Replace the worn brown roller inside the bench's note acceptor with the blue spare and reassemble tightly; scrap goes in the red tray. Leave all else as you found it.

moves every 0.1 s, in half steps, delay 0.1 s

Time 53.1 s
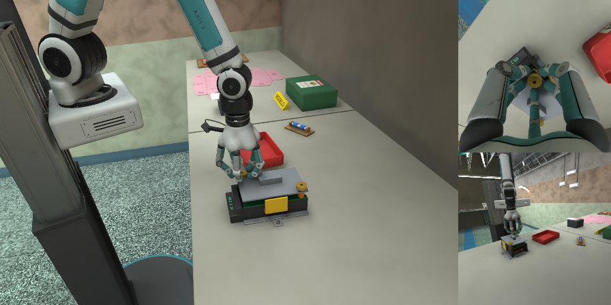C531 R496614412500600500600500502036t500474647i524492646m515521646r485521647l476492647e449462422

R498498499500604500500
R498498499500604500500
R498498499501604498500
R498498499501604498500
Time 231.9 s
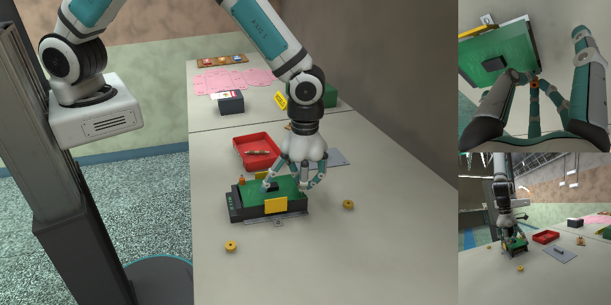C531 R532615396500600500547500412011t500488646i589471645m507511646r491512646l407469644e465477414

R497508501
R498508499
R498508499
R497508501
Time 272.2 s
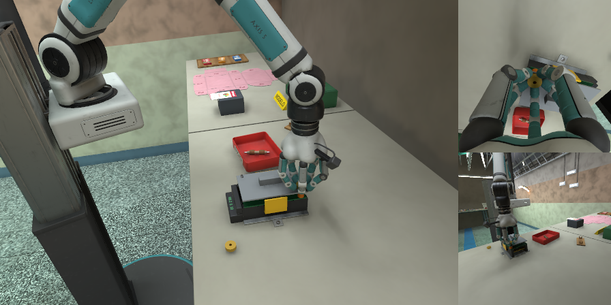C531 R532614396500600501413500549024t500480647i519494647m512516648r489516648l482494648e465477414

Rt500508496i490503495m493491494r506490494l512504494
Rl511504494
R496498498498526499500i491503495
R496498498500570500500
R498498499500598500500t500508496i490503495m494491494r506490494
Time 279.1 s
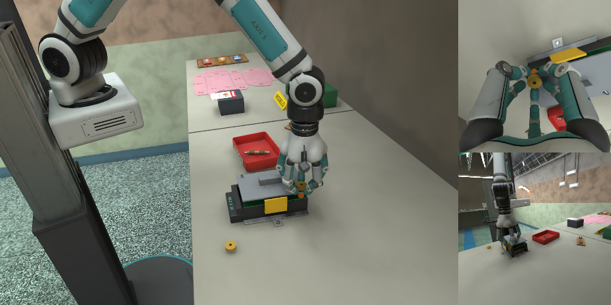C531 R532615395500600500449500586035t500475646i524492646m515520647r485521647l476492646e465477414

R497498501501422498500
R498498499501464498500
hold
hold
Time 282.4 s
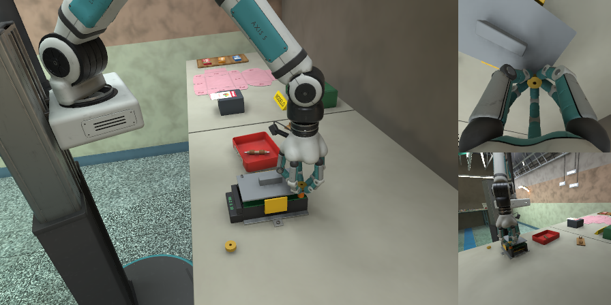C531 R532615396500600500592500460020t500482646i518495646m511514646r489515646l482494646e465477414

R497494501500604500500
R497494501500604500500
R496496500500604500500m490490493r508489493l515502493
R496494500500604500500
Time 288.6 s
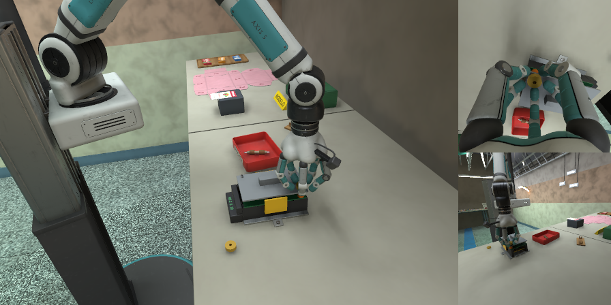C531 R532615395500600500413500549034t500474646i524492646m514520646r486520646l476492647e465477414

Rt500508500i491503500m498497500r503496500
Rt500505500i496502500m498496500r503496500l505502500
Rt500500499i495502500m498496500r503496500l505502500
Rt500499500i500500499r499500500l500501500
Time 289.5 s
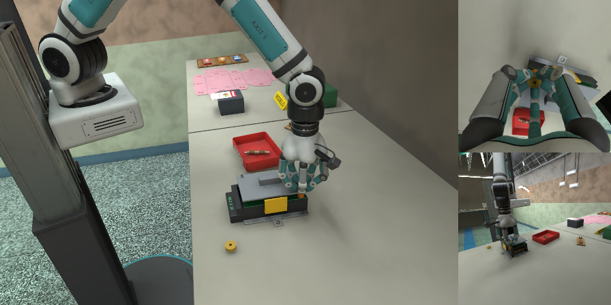C531 R532615395500600500413500549021t500482646i516494646m510515646r489516646l483494646e465477414

R497496501500568500500i480507487m489483488r512481487
R497496501500596500500i480508487l522506486
R497496501500602500500
R497496501500604500500
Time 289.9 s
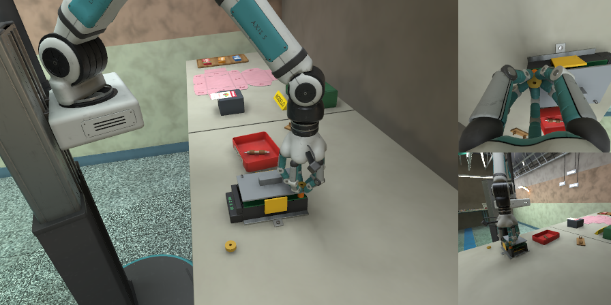C531 R532615395500600500449500586020t500482646i516494646m511514645r490516646l483495646e465477414

R497496501500604500500
R497496501500604500500i480509487r510480487l522505486
R500496500500604500500
R500496500500604500500
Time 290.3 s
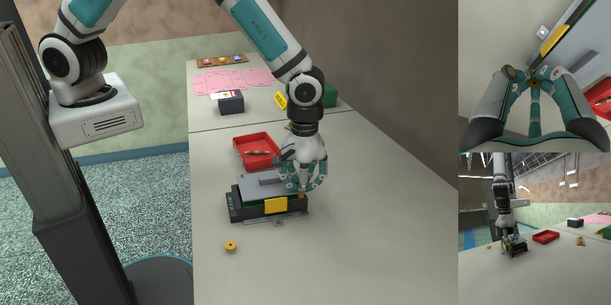C531 R532615396500600500534500594021t500482646i516494646m511514646r490516646l483495646e465477414

R498496499500602500500
R498496499501602498500
R498496499501604498500
R498496499500604500500
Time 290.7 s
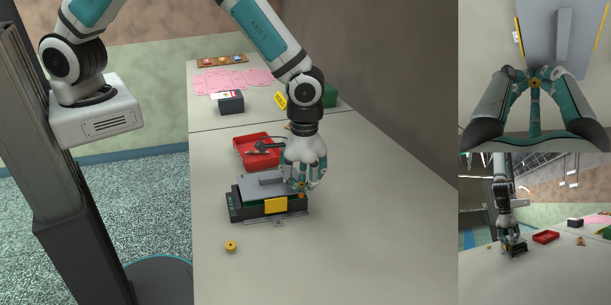C531 R532615396500600500585500552021t500482646i516494646m511514646r490516646l483495646e465477414

R498496499500604500500i480510487m488484488r509479487l522504486
R498496499500604500500
R498496499500604500500
R498496499500604500500
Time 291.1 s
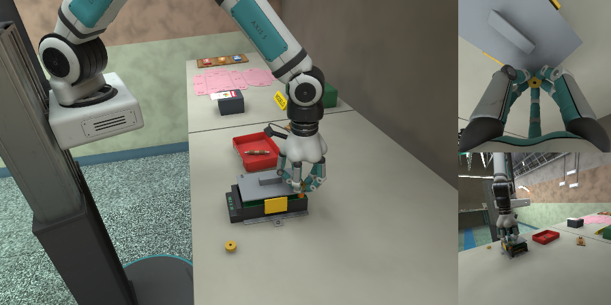C531 R532615396500600500597500477021t500482646i516494646m511514646r490516646l483495646e465477414

R498496499501604498500
R498496499501592498500
R498496499500572500500
R498496499500560500500i481512486m486485488r507479487l523502486
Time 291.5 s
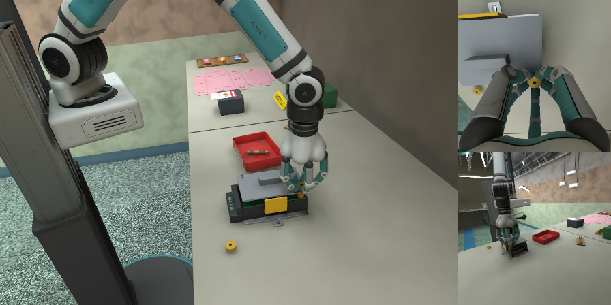C531 R532615396500600500559500419020t500482646i516493646m512513645r490516646l483495646e465477414

R498496499500558500500
R498494499500556500500i482516486m483488488r507479488l524498487
R498494499500556500500i482518486m481489488r509481489l524496487
R498494499498558499500m480489488l524494487
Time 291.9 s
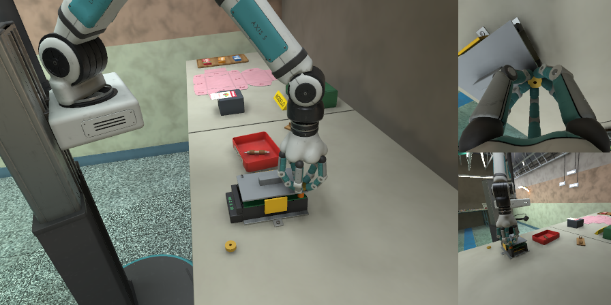C531 R532615396500600500521501402020t500483646i515490646m514512645r489514645l483498646e465477414

R498496499498558499500
R498496499500548500500i483520486m480490488r510482488l525493486
R499496497501532498500m479490487l525492486
R499496497501524498500i483521486m478490487l525491486
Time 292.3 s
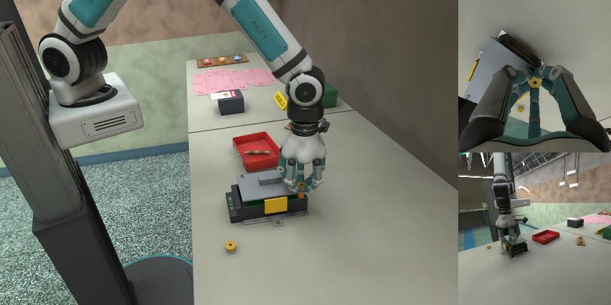C531 R532615396500600500483500401020t500483646i515490646m514512645r490515646l483498646e465477414

R499496497500522500500i483522485m478491487l526490486
R499496497500520500500
R499496497500520500500
R499496497500516500500t500514492i483523485m476491486r508480487
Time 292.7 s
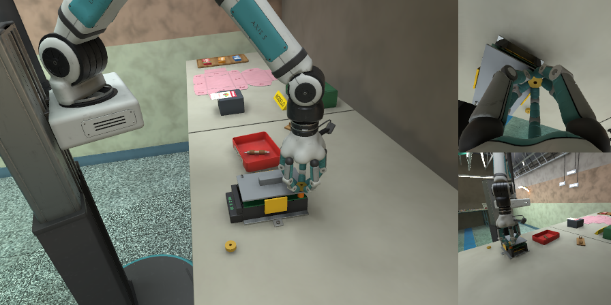C531 R532615396500600500472500404020t500484646i514490646m514513646r490516646l487489645e465477414

R496496495500510500500i485522486l517506489
Rt500514492i488520489m479488486r509477486l514517488
Ri486508490m482489488r511478486l515516488
Ri486506491m482489488r512479486l516516488
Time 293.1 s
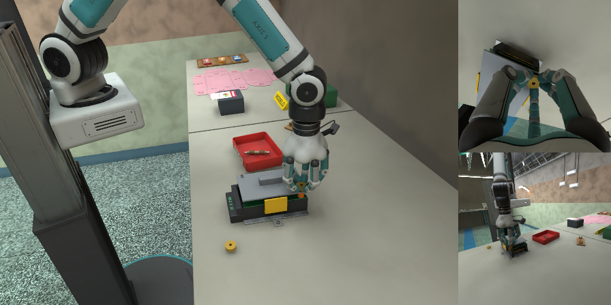C531 R533615396500600500466501406020t500483646i515501644m510514645r487516647l489486645e465477414

R492496498500514500500t500514492i485505491m481490488
R492498498500536500500
R489498499500552500500i486505491
R489498499499556502500m480491488l517515487
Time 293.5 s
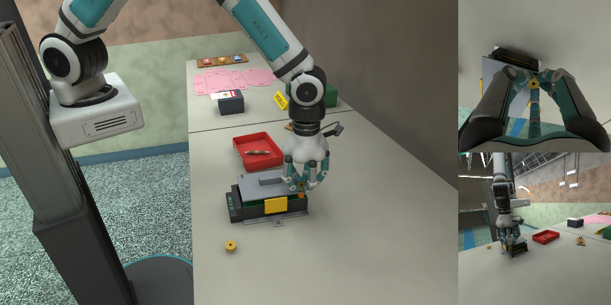C531 R533615396501600500450501413020t500484645i514499645m511513645r489518647l487487645e465477414

R489498499499542502500
R488498501500520500500m478494488r508475485l520513485
R488498501m477495489r506474485l520511486
hold
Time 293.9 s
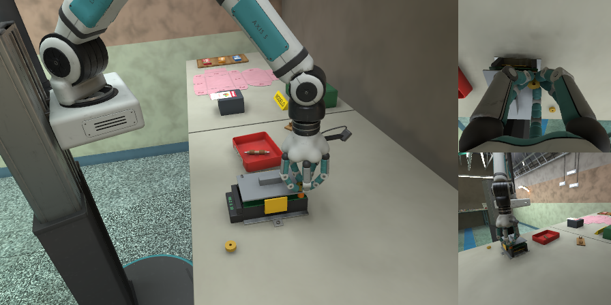C531 R533615395501600500431501427019t500485645i514496645m513511645r492520647l486488646e465477414

R488498501501502503500i488510491r505473485l521510485
R488498501501516503500
R488498501499538502500r504472485l522510485
R488498501499554502500
R492498503502558501500i487508492m484491490r502472485l522510485
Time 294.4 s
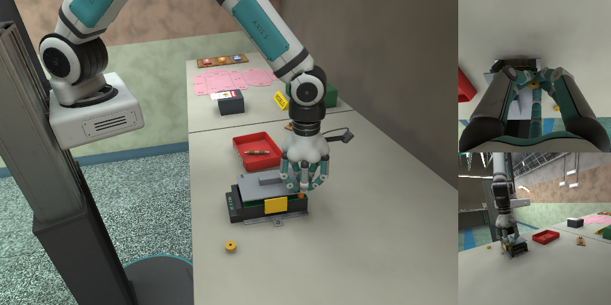C531 R533614395501600500423500437020t500484645i515498645m508515645r493519646l486487646e465477414

R492500503502544501500t500515491i488504493m485491490r500472485l523510484
hold
hold
R497498501500500500500i489504494m485492491r499472485l524510483
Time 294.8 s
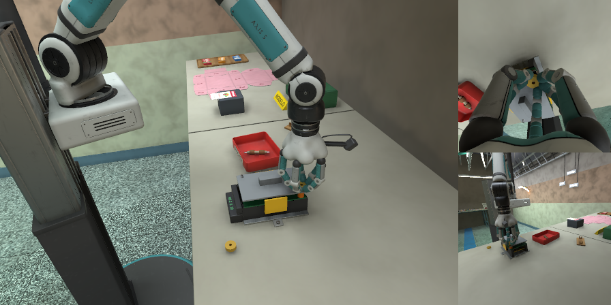C531 R533614395501600500408501461020t500483646i515500645m508515645r494518646l485487646e465477414

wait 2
Ri489502494m486492492r499472486
hold
Rt500509496i494501497m493495496r503485493l514505492
Rt500501500i499500500m499499500r500498500l502501500
Rt500499500i501500500m500501500r499500500l499500500
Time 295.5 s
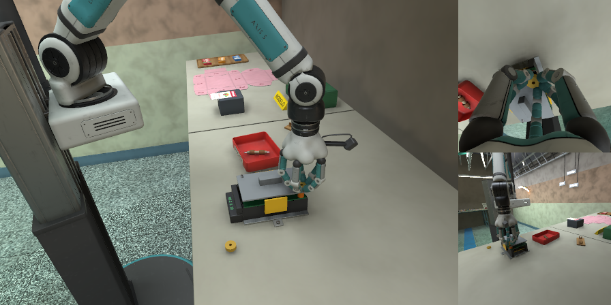C531 R533614395501600500409501460020t500483646i515499645m508515645r494519646l485487646e465477414

Rr498500500
Rt500499499i501500499m499501499r498500499l500500499
Rt500499499m500501499l500500499
Rt500496500i504499500m502504500r496502500l496498500
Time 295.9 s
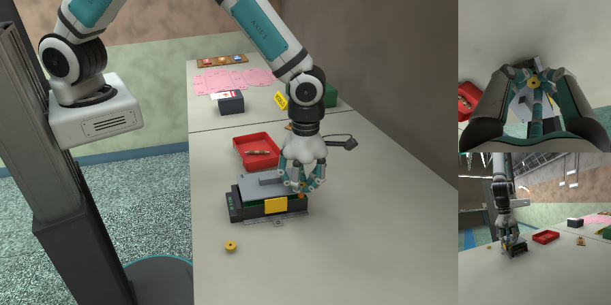C531 R533614395501600500408501461025t500481646i517499645m510516645r494521646l483487646e465477414

Rt500494500i508495501m504506500r493503500l493501500
Ri508494502m505505501r492503501l493503501
Ri505495501m503502501r494499500l495505500
R497488501500502500500i502497501l498504500
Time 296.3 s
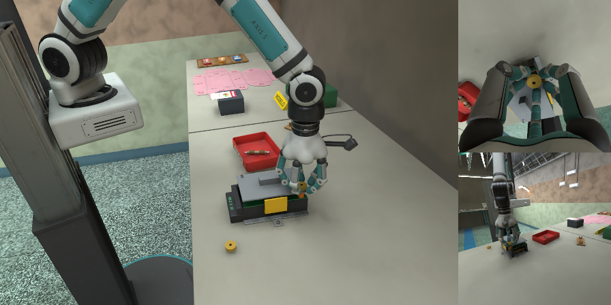C531 R533614395501600500408501461035t500475646i523495646m514521646r487523646l477489647e465477414

R496472503t500500501
R488456501
R477444492500496500500r500499500
R470448484500474500500
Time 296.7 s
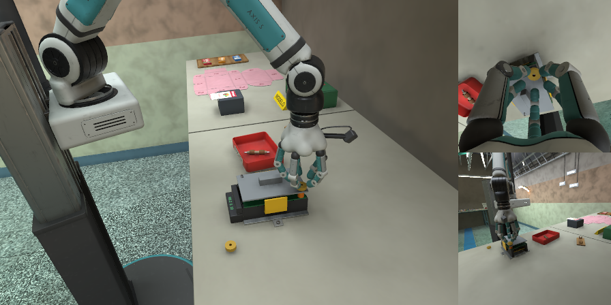C531 R531608395501600500408501461036t500475647i524493646m514521646r485522646l476491646e462474415

R466474480500438500500
R463498476500412500500
R456512472499404502500
R449514469499404502500
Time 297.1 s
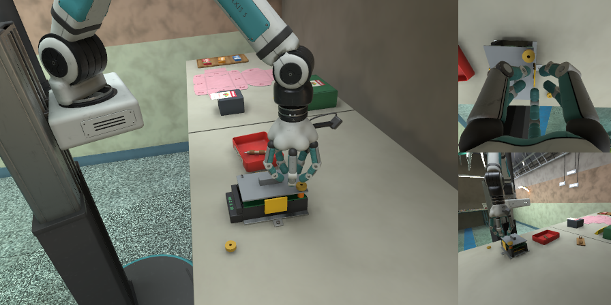C531 R524604390500600500437501422035t500475647i524493646m514521646r485521646l476492646e456469414

R444516468500406500500
R444516468500406500500
R446516469500406500500
R448516470500408500500
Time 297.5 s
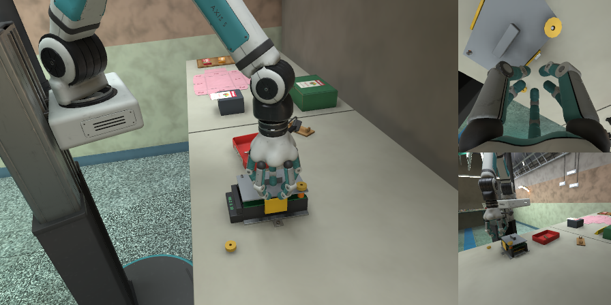C531 R512608383500600500503500400035t500475647i524493646m514521646r485521646l476492646e453467410

R446516469500410500500
R447514468498410499500
R449514469498410499500
R448516470500410500500
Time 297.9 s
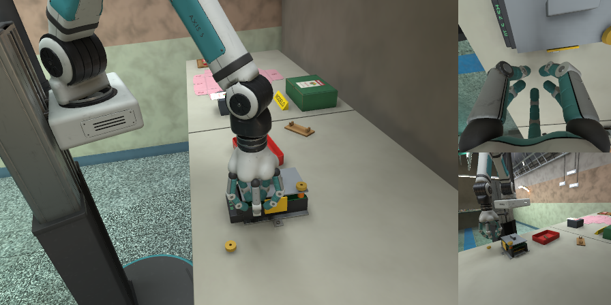C531 R501611377501600500565500424035t500475647i524493646m514521646r485521646l476492646e449466406

R450516471499408502500
R457514475499406502500
R465514481500408500500
R470528484500436500500
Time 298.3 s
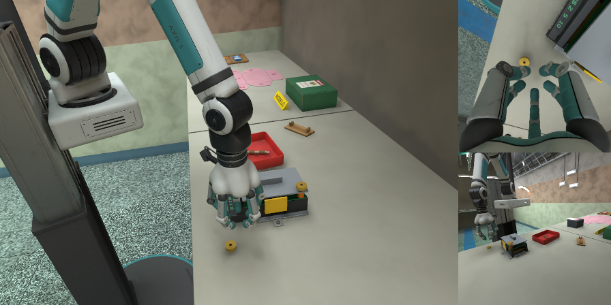C531 R491615371500600500599500483035t500475647i524493646m514521646r485521646l476492646e447466401

R471546482498470499500
R479548489498490499500
R490536497
R497520501
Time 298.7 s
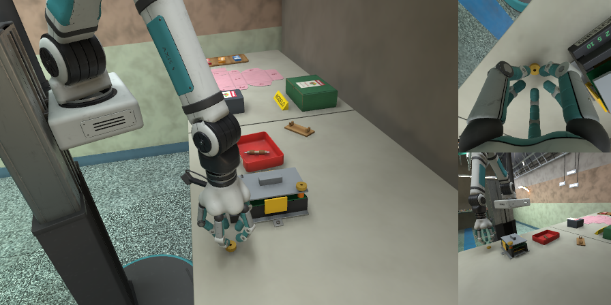C531 R486624368501600500600499505035t500475647i524493646m514521646r485521646l476492646e449470396

hold
R499500502500500500500
hold
hold
R499512502
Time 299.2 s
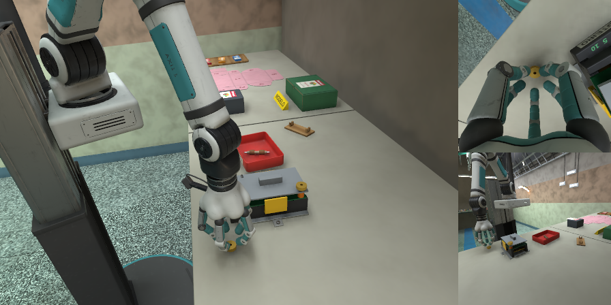C531 R486626368500600500600500506035t500475647i524493646m514521646r485521646l476492646e450472395

R498528504499500502500
R499534502
R499530502
R497518501
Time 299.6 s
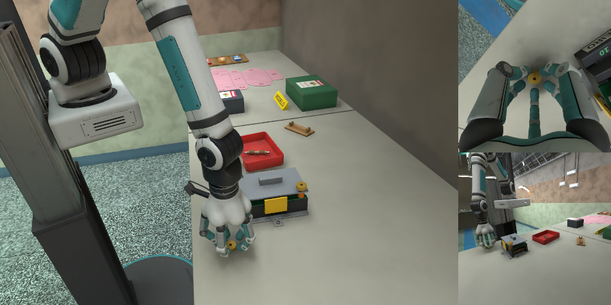C531 R486632368499600500600501506035t500475647i524493646m514521646r485521646l476492646e453475393

R497506501
hold
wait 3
R499500502
R499502502
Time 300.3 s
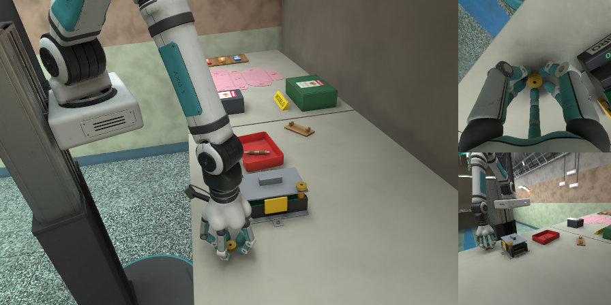C531 R486634368499600500600501506035t500475647i524493646m514521646r485521646l476492646e454477392

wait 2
Rt500502499i499500500m500499500l500501500
Rt500505499i496501500m498496500r502497500l504502500
Ri493502500m496494500r504494500l507503500
Rt500504500i495501500m498496500r506492500l504501500
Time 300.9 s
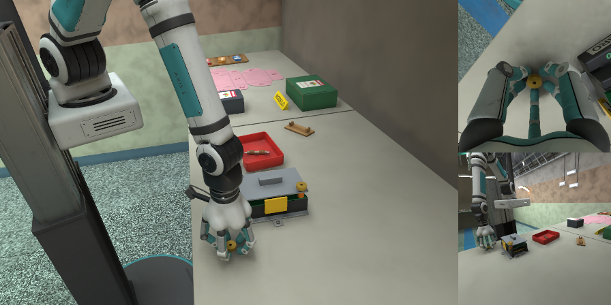C531 R486634368499600500600501506033t500477646i524493646m514520646r485521646l476492646e455478392

Rt500504500i495501500m497496500r503496500l505502500
Ri499500500m497496500r503496500l501500500
Rt500501500i497501499m498498499r502498499l503501499
Rt500504497i491503495m495494495r505493495l509502495
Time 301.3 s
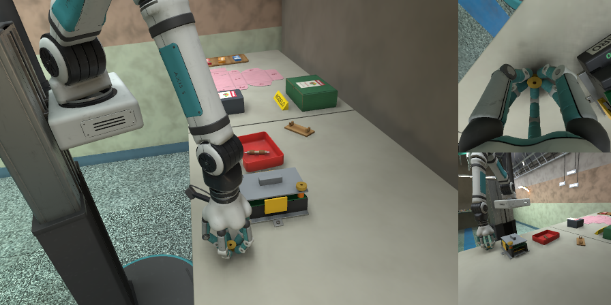C531 R486634368499600500600501506023t500481647i519494647m511516647r489516647l481494647e454478392

Rt500509495i486505492m492490492r509488492l514504492
Rt500510494i484505491m492488492r509487491l515505491
Ri485504492m492490493r509489492l514505492
hold
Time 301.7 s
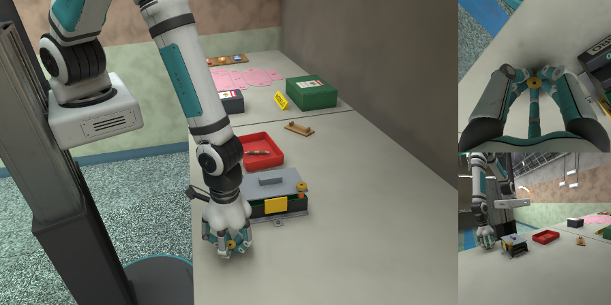C531 R486634368499600500600501506020t500481646i518495646m511514645r489514646l482494646e455478392

hold
R499482502l514503492
R499464502
R500448504
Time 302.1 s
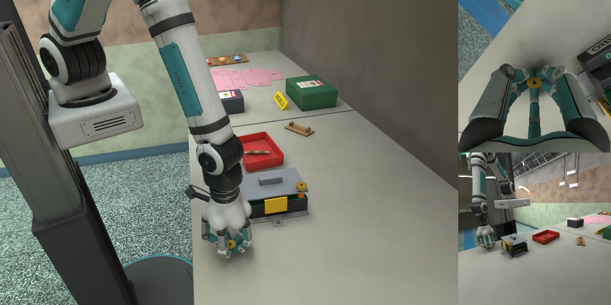C531 R486633368499600500600501506020t500481646i518495646m511514645r490514646l482495646e454477392

R500438509500498500500
R501440519500480500500
R504450531500458500500
R506462539500430500500
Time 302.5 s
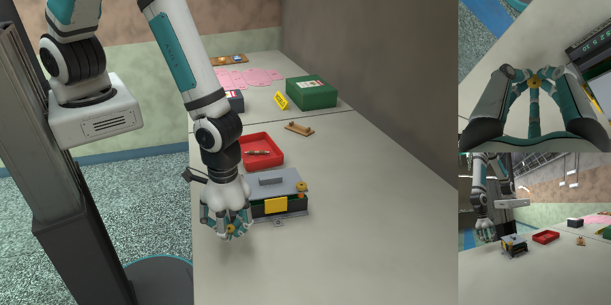C531 R487621370500600500599500512020t500481646i518495646m511514645r490514646l482494646e448468398

R507470547500408500500
R509476552500398500500
R509478557502398501500
R512476558502396501500i485503492l513503493
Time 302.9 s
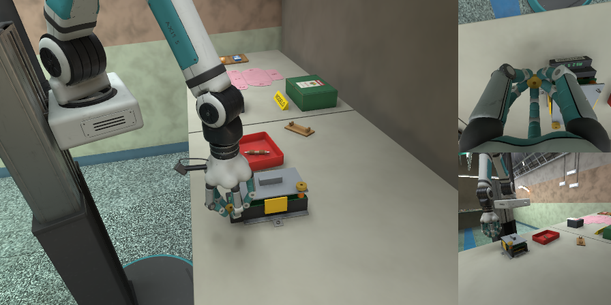C531 R489614380500600499573501568020t500481646i518495646m511514645r490514646l482494646e445463406

R511476560500396500500
R509476561500396500500
R509476561500396500500
R510476559503398499500
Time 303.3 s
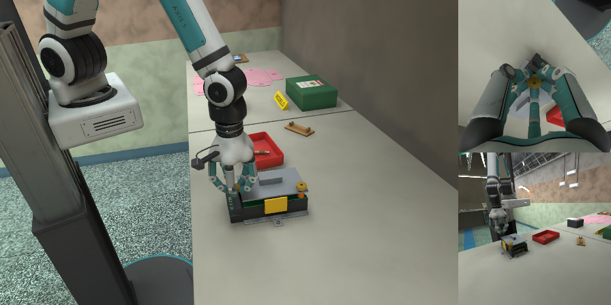C531 R491609393500600499504501600020t500481646i518495646m511514645r490514646l482494646e443459414

R512476558503398499500
R509482552500396500500
R507488542500398500500
R506506537502424501500
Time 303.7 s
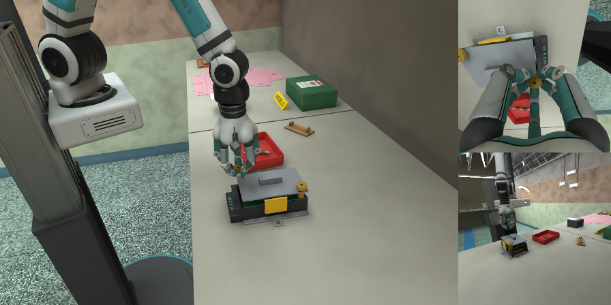C531 R494604406500600499426501567020t500481646i518495646m511514645r490514646l482494646e440456422

R505526534502456501500i485502492m492491494l514502493
R504536522500480500500
R503532508501494498500
R497520501
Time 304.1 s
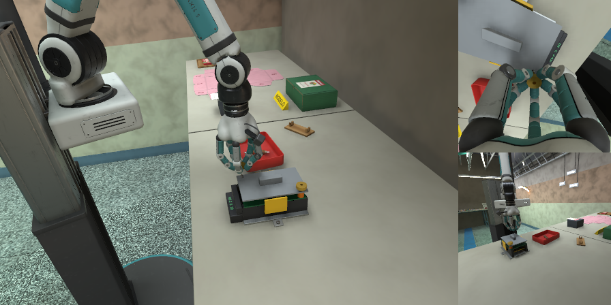C531 R495609412500600500409500542020t500481646i518494646m511514645r490514646l482494646e445459423

hold
hold
hold
hold
